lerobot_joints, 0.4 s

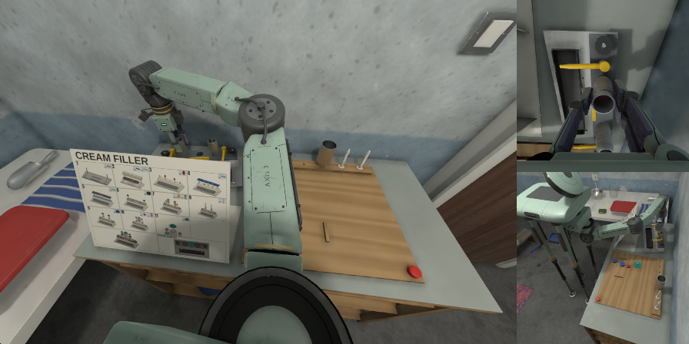R joints -6 106 -93 69 -78 91 -30, 711 415 912, 8 2 -100, 96 25 8, 34. Torso joints 611. Base. Head 11 47. Camera 234 15 1340, 67 13 -73, 19 -98 0
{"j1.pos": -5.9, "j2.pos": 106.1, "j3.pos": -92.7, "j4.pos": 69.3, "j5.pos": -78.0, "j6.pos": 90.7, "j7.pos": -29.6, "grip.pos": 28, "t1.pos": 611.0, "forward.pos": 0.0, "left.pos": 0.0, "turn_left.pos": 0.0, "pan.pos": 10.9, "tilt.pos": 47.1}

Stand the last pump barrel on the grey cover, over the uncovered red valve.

{"j1.pos": -7.5, "j2.pos": 105.2, "j3.pos": -93.0, "j4.pos": 65.4, "j5.pos": -76.8, "j6.pos": 92.5, "j7.pos": -31.9, "grip.pos": 20, "t1.pos": 610.9, "forward.pos": -0.1, "left.pos": 0.0, "turn_left.pos": 0.0, "pan.pos": 10.9, "tilt.pos": 47.1}
